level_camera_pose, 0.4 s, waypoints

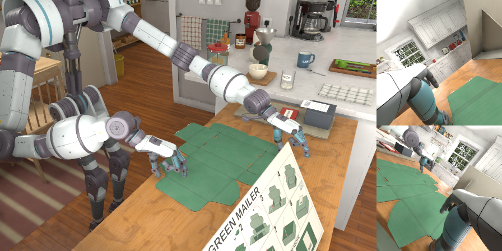R -74 692 806, 22 97 -7, 93 -23 -27, 57, tips 18 4 153, 22 107 155, 8 55 93. L 395 682 895, 32 88 -34, -60 47 64, 49, tips 20 -11 153, 22 -107 154, 9 -54 93. Base. Camera 725, -1 52 85, 100 2 0
R482673451522597493593477473057t500500500i500500500m500500500 L599670474532588466440547564049t500500500i500500500m500500500 B500500500

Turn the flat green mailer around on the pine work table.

R486674447524597492593475473040t505506501i500501500 L598671485531589467439545565058t503509499
